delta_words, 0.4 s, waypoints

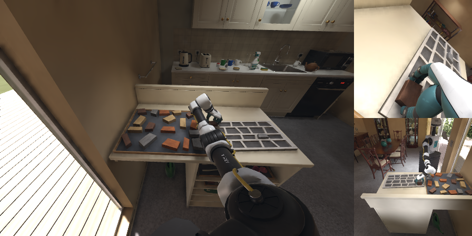R 269 549 660, 0 100 0, 99 0 12, 53, tips 16 13 124, 24 80 125, 7 82 125, -10 43 56, -22 42 51. Base. Head -38 36. Camera 1463, 1 61 79, 100 -2 0

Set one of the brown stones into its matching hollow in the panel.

R near 1 open 7t500495500i500505500m500505500r500500500l500500500 B500500500 E501500
